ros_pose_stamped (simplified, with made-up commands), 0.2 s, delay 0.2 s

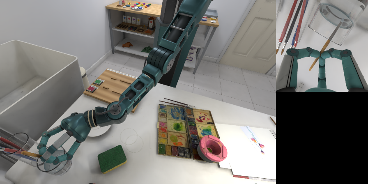R 556 -564 141, 74 -66 -14, 66 75 0, 2, tips 0 -15 135, 6 3 136, -6 3 137. Base. Camera 684 -330 539, -69 10 -72, 10 99 5
pose: {position: {x: 0.5556, y: -0.5642, z: 0.1407}, orientation: {x: 0.267, y: 0.707, z: -0.233, w: 0.612}}
gripper: {position: 0.0022}
thumb: {thumb_x: 0.0000, thumb_y: -0.0148, thumb_z: 0.1354}
index: {index_x: 0.0057, index_y: 0.0033, index_z: 0.1363}
middle: {middle_x: -0.0059, middle_y: 0.0034, middle_z: 0.1365}
base: {forward: 0.0000, left: 0.0000, turn_left: 0.000}

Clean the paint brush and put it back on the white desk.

pose: {position: {x: 0.5555, y: -0.5647, z: 0.1527}, orientation: {x: 0.268, y: 0.707, z: -0.232, w: 0.612}}
gripper: {position: 0.0000}
thumb: {thumb_x: 0.0000, thumb_y: -0.0017, thumb_z: 0.1269}
index: {index_x: -0.0098, index_y: -0.0054, index_z: 0.1212}
middle: {middle_x: 0.0090, middle_y: -0.0055, middle_z: 0.1215}
base: {forward: -0.0002, left: 0.0000, turn_left: 0.000}
